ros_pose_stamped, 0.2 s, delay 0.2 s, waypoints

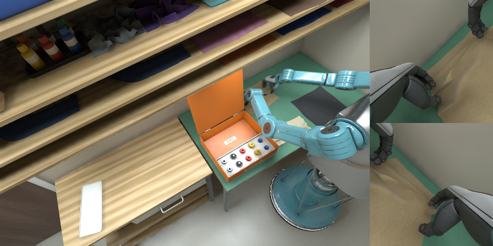R 622 -66 34, -1 0 -100, 100 -3 -1, 52, tips 15 13 124, 22 80 125, 4 80 126. L 629 130 27, 0 -1 -100, -100 3 0, 26, tips 15 -26 124, 21 -66 125, 4 -68 125. Base. Camera -42 746 1178, 54 -14 -83, -47 -87 -16
right_pose: {position: {x: 0.6216, y: -0.0662, z: 0.0339}, orientation: {x: -0.718, y: -0.696, z: 0.003, w: 0.002}}
right_gripper: {position: 0.0518}
right_thumb: {thumb_x: 0.0149, thumb_y: 0.0134, thumb_z: 0.1244}
right_index: {index_x: 0.0216, index_y: 0.0802, index_z: 0.1254}
right_middle: {middle_x: 0.0043, middle_y: 0.0803, middle_z: 0.1256}
left_pose: {position: {x: 0.6293, y: 0.1304, z: 0.0268}, orientation: {x: 0.695, y: -0.719, z: 0.002, w: 0.003}}
left_gripper: {position: 0.0256}
left_thumb: {thumb_x: 0.0155, thumb_y: -0.0265, thumb_z: 0.1239}
left_index: {index_x: 0.0212, index_y: -0.0659, index_z: 0.1250}
left_middle: {middle_x: 0.0043, middle_y: -0.0682, middle_z: 0.1251}
base: {forward: 0.0000, left: 0.0000, turn_left: 0.000}

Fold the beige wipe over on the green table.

right_pose: {position: {x: 0.6211, y: -0.0660, z: 0.0336}, orientation: {x: -0.718, y: -0.696, z: -0.001, w: -0.003}}
right_gripper: {position: 0.0519}
right_thumb: {thumb_x: 0.0150, thumb_y: 0.0135, thumb_z: 0.1244}
right_index: {index_x: 0.0206, index_y: 0.0803, index_z: 0.1254}
right_middle: {middle_x: 0.0043, middle_y: 0.0801, middle_z: 0.1256}
left_pose: {position: {x: 0.6296, y: 0.1305, z: 0.0268}, orientation: {x: 0.695, y: -0.719, z: 0.002, w: 0.003}}
left_gripper: {position: 0.0279}
left_thumb: {thumb_x: 0.0153, thumb_y: -0.0249, thumb_z: 0.1242}
left_index: {index_x: 0.0212, index_y: -0.0679, index_z: 0.1250}
left_middle: {middle_x: 0.0043, middle_y: -0.0680, middle_z: 0.1253}
base: {forward: -0.0006, left: 0.0002, turn_left: 0.000}
